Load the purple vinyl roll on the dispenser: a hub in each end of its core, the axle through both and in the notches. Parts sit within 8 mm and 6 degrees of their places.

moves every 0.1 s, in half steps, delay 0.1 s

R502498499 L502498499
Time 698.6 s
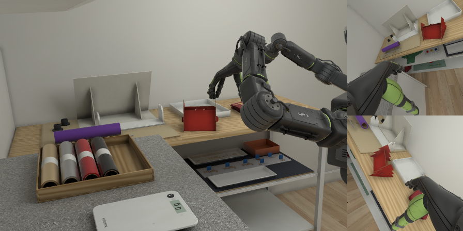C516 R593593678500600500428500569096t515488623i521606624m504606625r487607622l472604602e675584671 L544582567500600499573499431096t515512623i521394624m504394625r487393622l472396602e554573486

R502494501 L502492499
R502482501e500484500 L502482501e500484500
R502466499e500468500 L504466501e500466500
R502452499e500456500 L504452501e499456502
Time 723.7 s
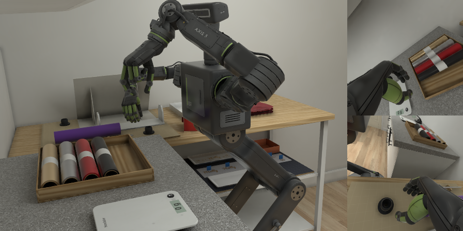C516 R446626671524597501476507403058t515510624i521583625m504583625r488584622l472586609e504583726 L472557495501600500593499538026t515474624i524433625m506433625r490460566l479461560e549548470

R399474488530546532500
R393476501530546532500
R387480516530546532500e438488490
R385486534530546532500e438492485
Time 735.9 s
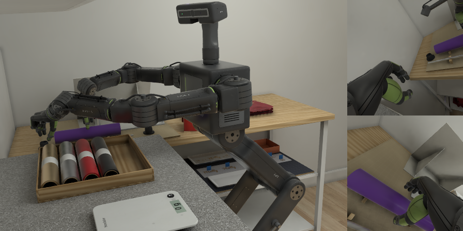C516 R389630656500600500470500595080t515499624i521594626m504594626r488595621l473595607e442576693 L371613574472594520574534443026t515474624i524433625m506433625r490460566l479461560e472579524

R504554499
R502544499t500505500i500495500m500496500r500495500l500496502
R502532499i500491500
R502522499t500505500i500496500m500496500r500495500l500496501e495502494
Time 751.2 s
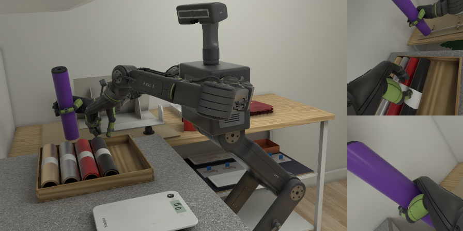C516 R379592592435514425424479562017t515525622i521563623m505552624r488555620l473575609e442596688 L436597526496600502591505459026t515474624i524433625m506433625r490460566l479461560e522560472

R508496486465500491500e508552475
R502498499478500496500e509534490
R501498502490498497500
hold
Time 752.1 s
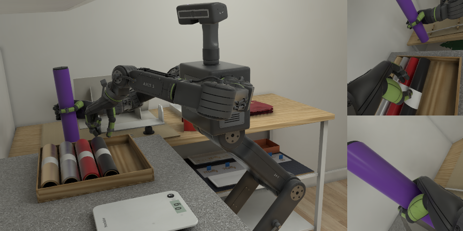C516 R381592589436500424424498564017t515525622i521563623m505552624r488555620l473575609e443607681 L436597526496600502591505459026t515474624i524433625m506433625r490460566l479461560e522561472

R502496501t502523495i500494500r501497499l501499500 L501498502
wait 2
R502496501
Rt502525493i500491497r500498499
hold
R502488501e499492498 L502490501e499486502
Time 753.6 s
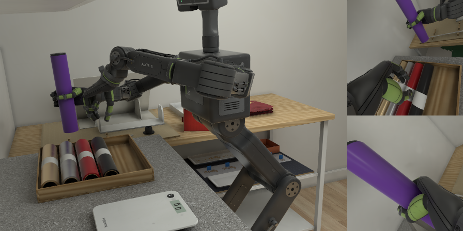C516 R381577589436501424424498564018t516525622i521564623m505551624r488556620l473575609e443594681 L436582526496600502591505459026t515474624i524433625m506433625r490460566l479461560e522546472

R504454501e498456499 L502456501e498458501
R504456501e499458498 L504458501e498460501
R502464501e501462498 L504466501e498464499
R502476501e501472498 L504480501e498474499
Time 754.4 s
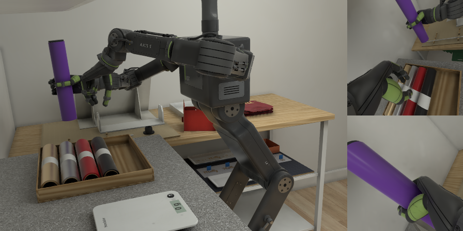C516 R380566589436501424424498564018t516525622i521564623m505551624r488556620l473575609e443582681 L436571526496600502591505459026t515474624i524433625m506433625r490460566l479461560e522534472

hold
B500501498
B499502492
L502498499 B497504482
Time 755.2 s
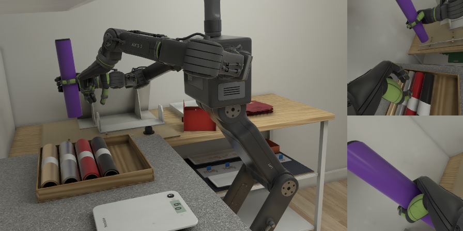C516 R384566602428500430430498572018t516525622i521564623m505551624r488556620l473575609e453582686 L433571534496600503587505450026t515474624i524433625m506433625r490460566l479461560e515534471

B491516441
R502496499t501523494i501494499m499498499l500499500 B491517435
B490519430
B490520426
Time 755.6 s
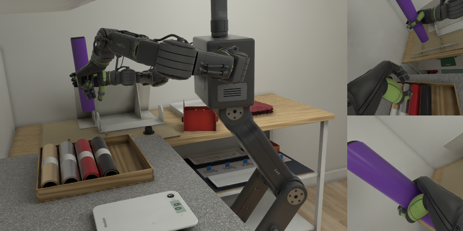C516 R393566625417500445445498583018t516525622i521564624m504552624r488556620l473575609e475582695 L428571549497600503576505435026t515474624i524433625m506433625r490460566l479461560e498534472

Rm500499500 B489521423
B489521421
B489521420
B489521421
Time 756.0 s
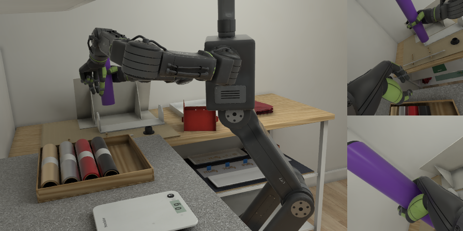C516 R411566651406501466466498594018t515525622i522564624m504552624r488556620l473575609e507582699 L427571569497600504558505419026t515474624i524433625m506433625r490460566l479461560e477534478

B489521423
B489520425
B489519429
B490518433
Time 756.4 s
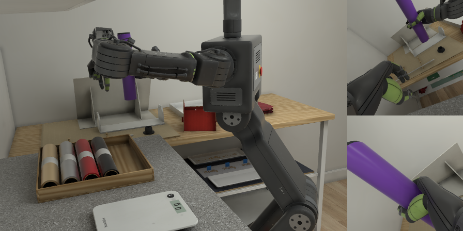C516 R431566670401501486486498599018t515525622i522564624m504552624r488556620l473575609e539582697 L430571586498600505540505409026t515474624i524433625m506433625r490460566l479461560e457534488

B491516439
B492514446
B493513453
B495511461
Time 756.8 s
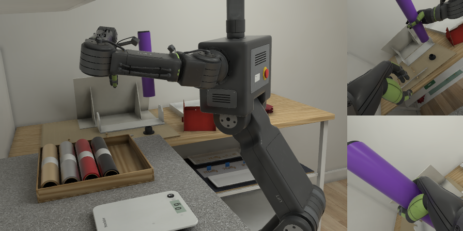C516 R455566685400501507507498600018t515525622i522564624m504552624r488556620l473575609e564582689 L436571603499600505520505402026t515474624i524433625m506433625r490460566l479461560e444534500

B496508470
B497505479
B498503488
hold
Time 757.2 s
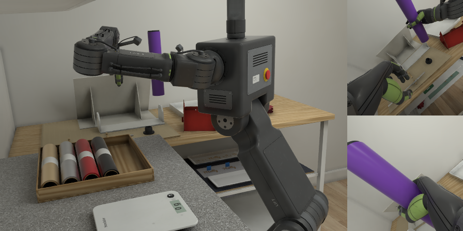C516 R465566689401501516516498599018t515525622i522564624m504552624r488556620l473575609e576582683 L439571609500600505512505401026t515474624i524433625m506433625r490460566l479461560e438534507

hold
hold
hold
hold
R487510481m501497499e480532483 L489518507
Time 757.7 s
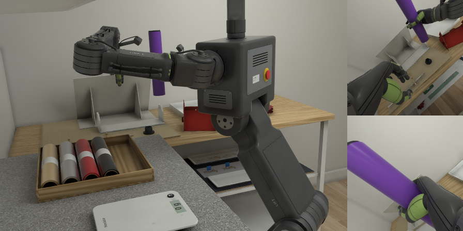C516 R465566689401501516516498599018t515525622i522564624m504552624r488556620l473575609e576582683 L440571609500600505512505401026t515474624i524433625m506433625r490460566l479461560e437534508

R469528465502500499500e460562465 L475540520
R450546451502502499500e442584443 L463560533
R444554445504502501500e439592425 L455572539
R451564449504502501500e455588415 L452578540
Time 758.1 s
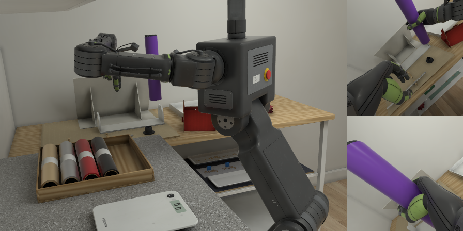C516 R461571685401500516516497599018t515525622i522564624m504552624r488556620l473575609e569593675 L436577612500600505512505401026t515474624i524433625m506433625r490460566l479461560e436537512

R465570462e474578415 L453576538
R484572476e496566424 L455574539
R499572491e509552436 L456574541
R504560499e511538449 L456574543501502502500
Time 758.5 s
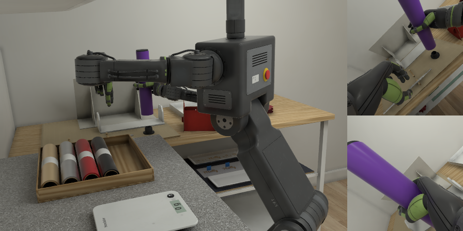C516 R450587675402499517517495598018t515525622i522564624m504552624r488556620l473575609e563611657 L425594621500600504511504401026t515474624i524433625m506433625r490460566l479461560e434545521

R504546499e508526461 L456574541
R502524499 L460564534
L470546524
L486522512
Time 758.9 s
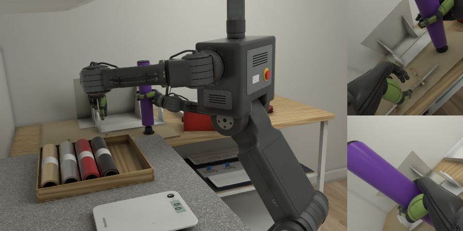C516 R450600675402499517518495598018t515525622i522564624m504552624r488556620l473575609e566618648 L414613631500600505510504401026t515474624i524433625m506433625r490460566l479461560e435555533

hold
hold
hold
hold
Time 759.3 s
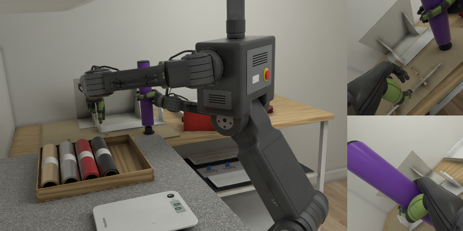C516 R450600675402499518518495598018t515525622i522564624m504552624r488556620l473575609e566618648 L411616633500600505510505401026t515474624i524433625m506433625r490460566l479461560e436557536

hold
R502496501
R502496501
hold
hold
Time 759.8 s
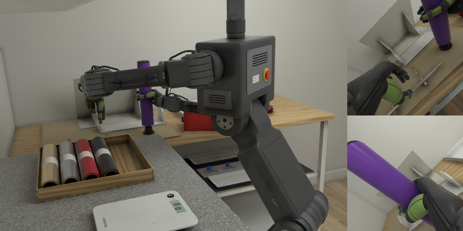C516 R450600675402499518518495598018t515525622i522564624m504552624r488556620l473575609e566617649 L411616633500600505510505401026t515474624i524433625m506433625r490460566l479461560e436557536

R502498499 L485512500500494500500
R502504499e498508485 L468528501498486499500
R502508499e499512477 L455542503498482499500
R502510499e500510479 L444550504499478502500
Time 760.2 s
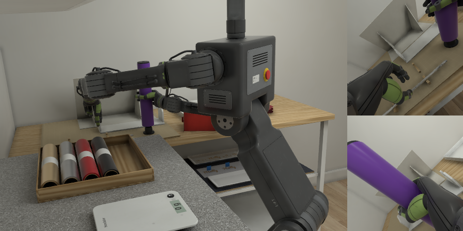C516 R450601675402499518518495598018t515525622i522564624m504552624r488556620l473575609e566618647 L406621634500600504517504402026t515474624i524433625m506433625r490460566l479461560e436559538

R502510499e499508483 L449552503499480502500
R502514499e500508481 L461552503500484500500
R502516499e500508481 L481550500502490501500
R502518499e499508483 L496546499501496502500
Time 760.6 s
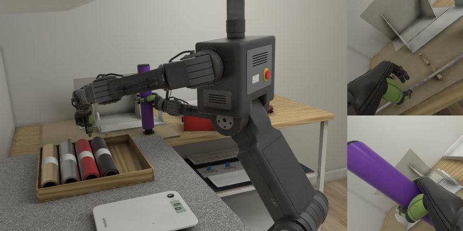C516 R450605675402499517517495598018t515525622i522564624m504552624r488556620l473575609e567621642 L396633635500600504530504405026t515474624i524433625m506433625r490460566l479461560e440566546

R502516499 L502538499
R502514499 L502530499
R502508499 L503522497
R502504499 L505516497
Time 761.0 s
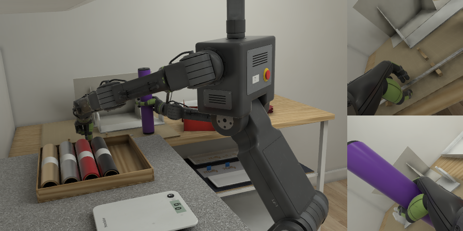C516 R450609675402499517517495598018t515525622i522564624m504552624r488556620l473575609e567622640 L396642635499600504531504405026t515474624i524433625m506433625r490460566l479461560e442571550

L503508497
hold
R502496499
Lt500495500i500505500m500505500
hold
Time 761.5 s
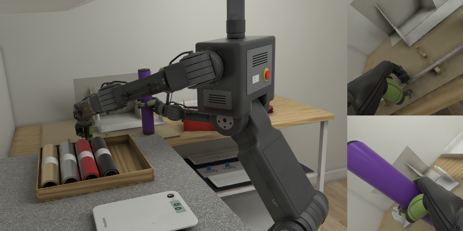C516 R451610675402499517517495598018t515525622i522564624m504552624r488556620l473575609e567622639 L396644635499600504531504405026t515474624i524433625m506433625r490460566l479461560e443573550

Lt500495500i500505500m500505500
Lt500496500i500505500m500505500
Lt500496500i500505500m500505500
Lt500496500i500506500m500506500
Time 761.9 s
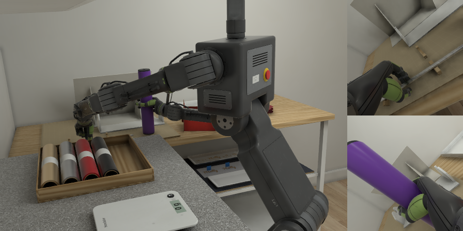C516 R451610675402499517517495598018t515525622i522564624m504552624r488556620l473575609e567622639 L396644635499600504531504405015t515468624i524438626m506438626r490460566l479461560e443573550

Lt500496500i500506500m500506500
Lt500496500i500506500m500506500
Lt500496500i500505500m500505500
Lt500496499i499503499m500502499
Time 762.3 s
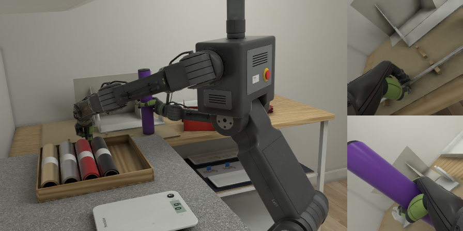C516 R451610675402499517517495598018t515525622i522564624m504552624r488556620l473575609e567622639 L396644635499600504531504405003t515464625i524446626m506446626r490460566l479461560e443573550

Lt501490496i498506497m500504497r500500497l500499498
Lt502484493i497510495m500506495l501500497
Lt502483493r500500497l501499497
Lt502482494i498510495m499506497r500500497l501499497
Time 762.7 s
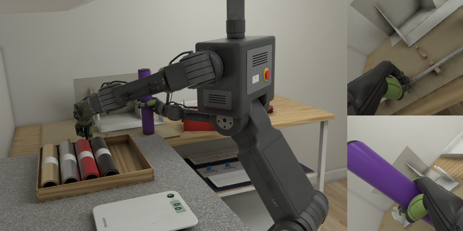C516 R451610675402499517517495598018t515525622i522564624m504552624r488556620l473575609e567622639 L396644635499600504531504405000t515462624i524447626m506449624r490460564l479461558e443573550

Lt501487496m499505499r500500497
Lm499505498r500500497l500500498
Lt501487495r500500497l500500498
Ll500500498
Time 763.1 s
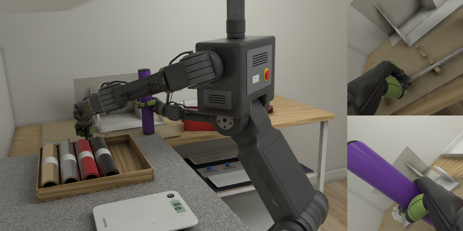C516 R451610675402499517517495598018t515525622i522564624m504552624r488556620l473575609e567622639 L396644634499600504531504405000t516458623i524449625m506451624r490460561l479460555e443573550

Lr500499497l500499498
Ll500499498
L504494499
L504488499r500499499l500499499
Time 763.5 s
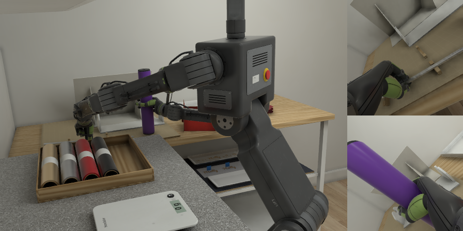C516 R451610675402499517517495598018t515525622i522564624m504552624r488556620l473575609e567622639 L396644635499600504531504405000t516457623i524449625m506452623r490459557l478459552e443573550

Rt501522495i499494499m500496498l501499500 L503478497
L503470497r499498499
L503464497
Rm500498499 L502468499
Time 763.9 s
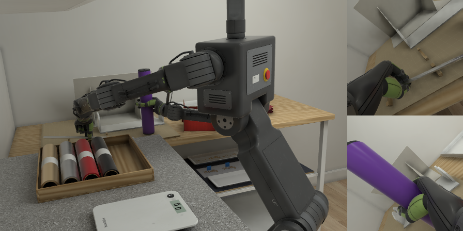C516 R451610675402499517517495598018t515525623i521565624m504551624r488556620l473575609e567622639 L396639635499600504531504405000t516457623i524449625m506452623r490458556l478458551e442571549

L502478499
Li498507497
hold
L505496497m500505498
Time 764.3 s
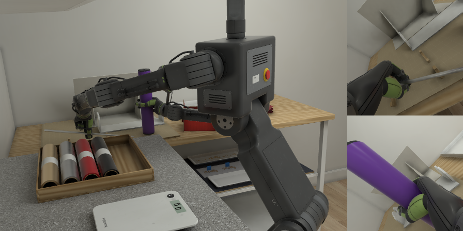C516 R451610675402499517517495598018t515525623i521565624m504551623r488556620l473575609e567622639 L395636635499600504531504405000t516457623i524450625m506451623r490457556l478458551e441569548

hold
hold
L502494499
hold
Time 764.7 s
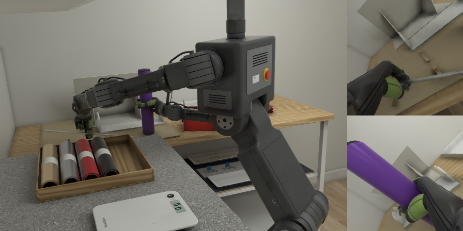C516 R451610675402499517517495598018t515525623i521565624m504551623r488556620l473575609e567622639 L396636634499600504531504405000t516457623i524450625m506451624r490457556l478458551e441569547

hold
L504494499
hold
hold
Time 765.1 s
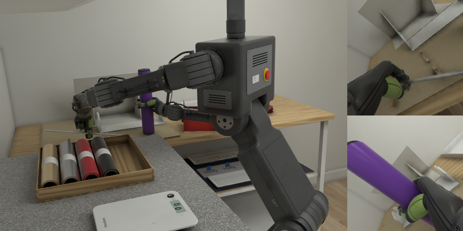C516 R451610675402499517517495598018t515525623i521565624m504551623r488556620l473575609e567622639 L396636635499600504531504405000t516457623i524450625m506451624r490457556l478458551e441569547

Rm500499500l500499500
hold
R497494495502500494500
R489492488508502488500
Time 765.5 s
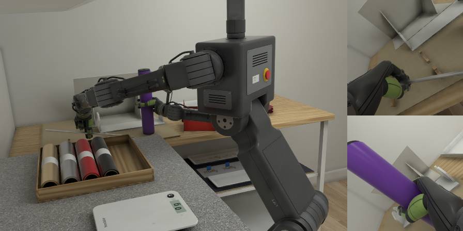C516 R451610675402500518518495598018t515525623i521565624m504552624r488556620l473575609e567622639 L396636635499600504531504405000t516457623i524450625m506451624r490457556l478458551e441569547

R479490479516500482500
R470492468522498477500
R466496460525496472500 L505488483500496500500
R465504458528494469500 L511478457499490502500e476466449
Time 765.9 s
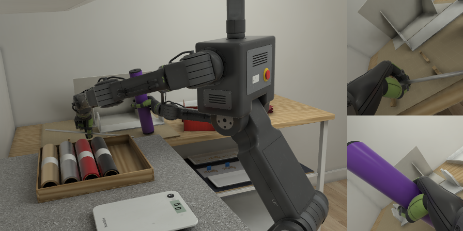C516 R445609670402511518515480597019t515525623i521565624m504552624r488556620l473575609e563621639 L396636634499600504531504405000t516457623i524450625m506451624r490457556l478458551e441569547

R465510456528490469500 L516468427497484503500e471448418
R468514453529488467500 L523460405497478503500
R471520451528482464500 L526456393497474503500
R473526452522474461500e485484529 L527454391495474503500
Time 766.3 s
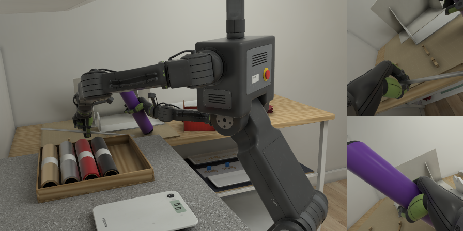C516 R437614660406531515500457590019t515525623i521565624m504552624r488556620l473575609e557619640 L399629617495600502544504410000t516457623i524450625m506451624r490457556l478458551e435558529

R476532455518468455500e485476543 L524452392495474503500
R480538456513464450500e481468549 L522452394495472503500
R483542459509466449500e473460548 L518450399493468502500
R486542464509472449500e460456542 L512446405493464504500
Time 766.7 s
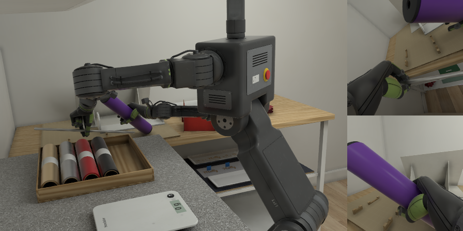C516 R431624649420560499463452580019t515525623i521565624m504552624r488556620l473575609e554615647 L403619594493600498562503421000t516457623i524450625m506451624r490457556l478458551e436551506

R488542471509478450500e455458530 L501442427492456506500
R492538477509484457500e455464516 L486442458489448507500
R495532482509490465500e459472504 L478446483489448507500
R495526488508494473500e463480497 L480454496490456505500
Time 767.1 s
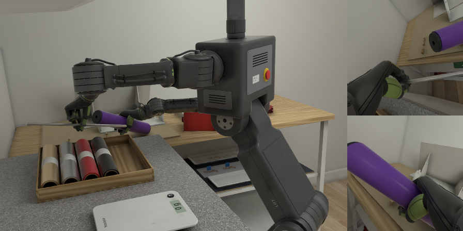C516 R429633643443582494439463570019t515525623i521565624m504552624r488556620l473575609e545607653 L402609580490599491582503443000t516457623i524450625m506451624r490457556l478458551e439546496

R497520491508496480500e471486493 L488474505493472504500
R500512494507498485500e480490492 L499496516497488503500
R502502494504500493500e487494494 L505506516
Re494496498 L506504508
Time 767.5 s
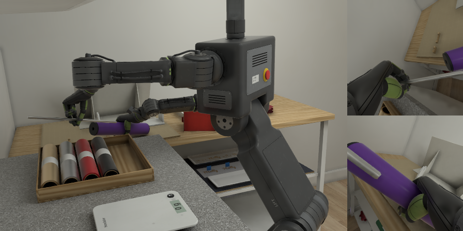C516 R428640641459591498430470565019t515525623i521565624m504552624r488556620l473575609e539604652 L399604581490598484593504463000t516457623i524450625m506452624r490457556l478458551e437544503

hold
hold
R504494501
hold
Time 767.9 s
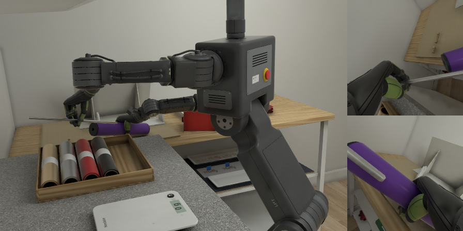C516 R428640641459591499431469565019t515525623i521565624m504552624r488556620l473575609e539603652 L399604582490598484593504463000t516457623i524450625m506452624r490457556l478458551e437544505

hold
R504494501499500502500 L504498501
hold
hold
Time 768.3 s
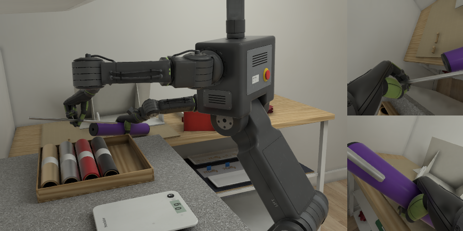C516 R428640641458591499431469565019t515525623i521565624m504552624r488556620l473575609e539603652 L399605582490598484593504463000t516457623i524450625m506452624r490457556l478458551e437544505

hold
L496496501506500494500
L488498498514500490500
R502494499 L490498497511500493500
hold
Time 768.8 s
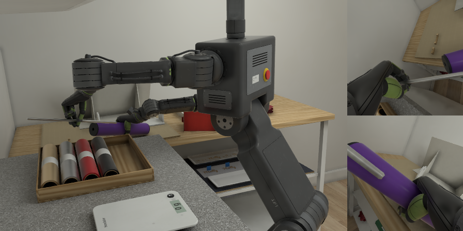C516 R428640641458591499431469565019t515525623i521565624m504552624r488556620l473575609e539603652 L398605582494599489593502463000t516457623i524450625m506452624r490457556l478458551e437545503

hold
hold
L504496501
hold
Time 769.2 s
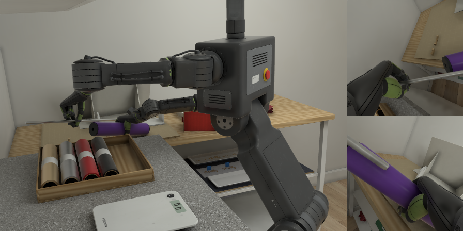C516 R428640641458591499431469565019t515525623i521565624m504552624r488556620l473575609e539603652 L398605582495599490593501463000t516457623i524450625m506452624r490457556l478458551e437545502

L502498499
L502500499500502500500
hold
hold
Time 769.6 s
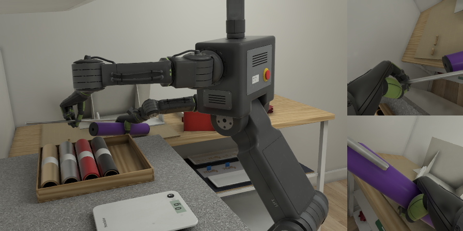C516 R428640641458591499431469565019t515525623i521565624m504552624r488556620l473575609e539603652 L397605582495599490593501462000t516457623i524450625m506452624r490457556l478458551e437545502

L502496499
hold
L501494496
L490490484499498502500
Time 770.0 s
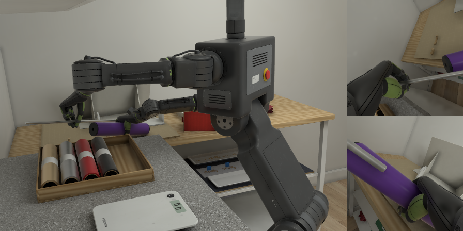C516 R428640641458591499431469565019t515525623i521565624m504552624r488556620l473575609e539603652 L397605582495599490592501462000t516457623i524450625m506452624r490457556l478458551e437545502

L478484470
L464480453497498503500
Rm500499500l499499500 L455476442497498503500
L450476443499498504500e511492472
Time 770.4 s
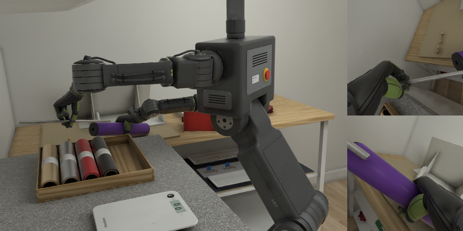C516 R428640641458591499431469565019t515525623i521565624m504552624r488556620l473575609e539603652 L392603575494599489593502463000t516457623i524450625m506452624r490457556l478458551e438545498

L450482451499498504500
L456502478
L465520504499498502500
L471528518
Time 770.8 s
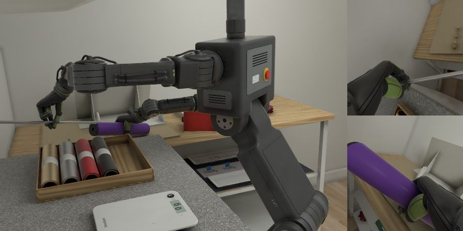C516 R428640641458591499431469565019t515525623i521565624m504553624r488556620l472574609e539603652 L381601566493599488593503464000t516457623i524450625m506452624r490457556l478458551e440545493

L475528522
L481522515
L489512509
L500504506
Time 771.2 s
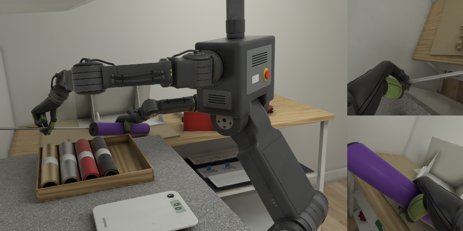C516 R428640641458591499431469565019t515525623i521565624m504553624r488556620l472574609e539603652 L375607569492599488594503465000t516457623i524450625m506452624r490457556l478458551e438547500

L506500506
L508498507
Rm500497499l500498500 L510498507
L512498510
